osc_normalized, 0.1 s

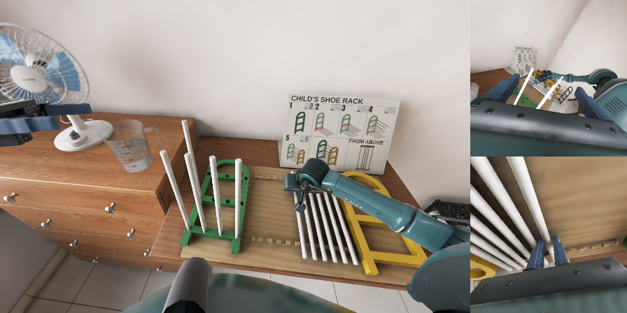R 486 -310 29, 39 -13 -91, 30 95 -1, 17. L 463 224 410, 6 -100 -7, -95 -8 29, 110. Base. Camera 111 -15 582, 73 -14 -67, -19 -98 0

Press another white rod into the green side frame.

[0.000, 0.000, 0.000, 0.000, 0.000, 0.000, 0.68, 0.000, 0.000, 0.000, 0.000, 0.000, 0.000, -1.00, 0.000, 0.000, 0.000]
